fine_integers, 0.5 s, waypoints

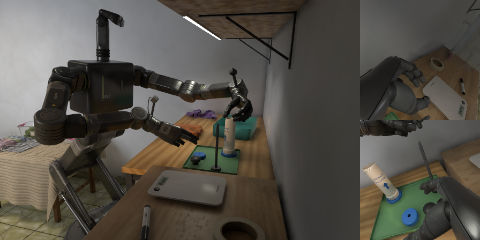R 500 21 115, 9 83 -56, 99 -11 -1, 96, tips 15 -12 123, 24 106 124, 6 104 126, -10 40 66, -21 39 59. L 698 31 234, -22 -85 -47, -97 25 0, 26, tips 15 -26 125, 24 -67 125, 6 -67 125, -10 -40 66, -22 -39 59. Base. Camera 1055 -819 437, -55 80 -24, 82 57 1
50014,2076,11468,-17309,-15494,-9173,9600,1477,-1158,12278,2381,10571,12432,609,10447,12567,-970,4020,6647,-2104,3866,5927,69795,3131,23410,13271,-17122,7894,2582,1520,-2644,12475,2370,-6736,12542,634,-6716,12546,-1016,-4047,6640,-2164,-3948,5937,0,0,0

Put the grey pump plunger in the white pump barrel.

50010,2075,11467,-17310,-15496,-9174,9600,1481,-1185,12270,2395,10565,12444,582,10621,12538,-978,4099,6602,-2076,3868,5927,68403,3052,23195,13271,-17121,7892,2531,1527,-2735,12424,2367,-6663,12539,635,-6700,12547,-1019,-4053,6656,-2133,-3908,5879,2,-3,0
